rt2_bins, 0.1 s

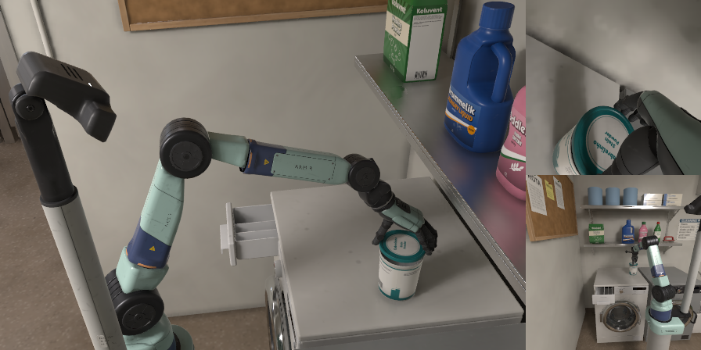R 87 -643 1002, -2 -2 -100, -25 -97 2, 96, tips 15 -18 121, 21 106 124, 4 107 125, -13 102 122, -27 98 106. Camera -776 -255 1801, 83 -6 -55, -10 -99 -5

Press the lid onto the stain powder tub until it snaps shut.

0 128 128 124 128 128 128 0 128 128 128 128 128 128 128 128 128 128 128 128 128 128 128
